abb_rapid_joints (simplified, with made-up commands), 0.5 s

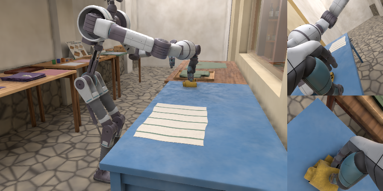R joints 91 0 -86 68 68 -89 -30, 686 164 857, 10 -64 -76, -10 75 -65, 18, tips 22 39 153, 30 76 155, 5 78 154. L joints 19 54 3 115 111 -74 -63, 509 292 964, 7 -41 -91, -14 90 -42, 52, tips 21 -22 153, 30 -94 155, 6 -95 154. Torso joints 497. Base. Camera 801 -1694 1272, -26 93 -28, 97 26 -2
T_ROB_R: MoveAbsJ [90.5,-0.2,-86.0,68.0,67.7,-89.1,-30.0], v10, fine, tool0;
T_ROB_R: g_MoveTo 17.6;
T_ROB_R: Set_thumb [21.6,38.8,152.8];
T_ROB_R: Set_index [30.0,76.0,154.8];
T_ROB_R: Set_middle [5.4,77.6,154.3];
T_ROB_L: MoveAbsJ [18.8,54.1,2.9,114.5,111.2,-74.0,-63.4], v10, fine, tool0;
T_ROB_L: g_MoveTo 52.1;
T_ROB_L: Set_thumb [21.3,-22.1,153.2];
T_ROB_L: Set_index [29.8,-94.2,154.7];
T_ROB_L: Set_middle [5.9,-94.8,154.3];
Set_torso [497.4];
Set_base [0.0,0.0,0.0];

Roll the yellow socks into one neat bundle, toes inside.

T_ROB_R: MoveAbsJ [90.6,3.1,-80.9,72.8,70.6,-87.6,-30.5], v80, fine, tool0;
T_ROB_R: g_MoveTo 37.3;
T_ROB_R: Set_thumb [21.4,28.1,153.0];
T_ROB_R: Set_index [30.0,88.2,154.9];
T_ROB_R: Set_middle [5.4,88.0,154.3];
T_ROB_L: MoveAbsJ [18.8,54.1,2.8,114.7,111.1,-73.9,-63.3], v10, fine, tool0;
T_ROB_L: g_MoveTo 52.4;
T_ROB_L: Set_thumb [21.2,-22.1,153.0];
T_ROB_L: Set_index [29.9,-94.6,155.0];
T_ROB_L: Set_middle [5.8,-95.4,154.9];
Set_base [0.1,-0.1,0.0];
